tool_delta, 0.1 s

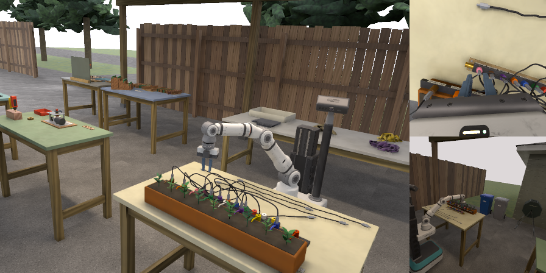R 49 652 1547, -1 100 -1, 97 0 -26, 25. Base. Camera 816, 2 29 96, 100 -6 0

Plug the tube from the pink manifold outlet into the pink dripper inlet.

R517517454500500516500
